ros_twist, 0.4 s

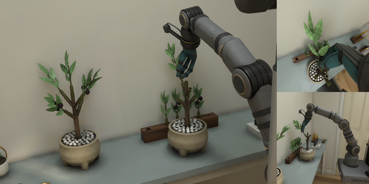R 544 33 271, 9 48 -87, 40 -82 -41, 6, tips 13 30 105, 17 47 106, 3 49 105. Base. Camera -599 711 728, 85 -38 -36, -44 -90 -7

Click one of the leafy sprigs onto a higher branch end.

twist: {linear: {x: -0.010, y: -0.001, z: -0.012}, angular: {x: 0.00, y: 0.00, z: 0.00}}
gripper: {position: 0.000}
thumb: {thumb_x: 0.000, thumb_y: 0.000, thumb_z: 0.000}
index: {index_x: 0.000, index_y: 0.000, index_z: 0.000}
middle: {middle_x: 0.000, middle_y: 0.000, middle_z: 0.000}
cmd_vel: {linear: {x: 0.000, y: 0.000}, angular: {z: 0.000}}
